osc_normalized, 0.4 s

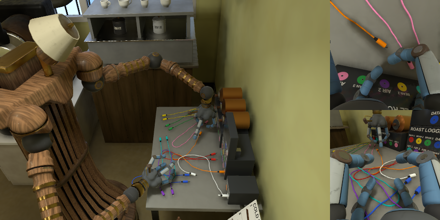R 570 89 96, 41 91 -5, 63 -33 -71, 76, tips 0 -48 179, 48 0 179, 0 47 179, -47 0 179. L 700 497 59, 0 0 -100, -97 24 0, 23, tips 0 21 163, 146 0 157, 0 -21 163, -150 -4 154. Base. Camera 921 -841 1328, -27 72 -64, 95 32 -5

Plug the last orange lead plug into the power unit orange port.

[0.001, 0.003, -0.001, 0.000, 0.000, 0.000, 0.22, 0.000, 0.000, 0.000, 0.000, 0.000, 0.000, 0.000, 0.000, 0.000, 0.000, 0.000, 0.000, -0.094, -0.038, -0.223, -0.009, 0.004, 0.141, 0.77, 0.000, 0.000, 0.000, 0.000, 0.000, 0.000, 0.000, 0.000, 0.000, 0.055, 0.042, 0.056, 0.002, 0.001, -0.001]
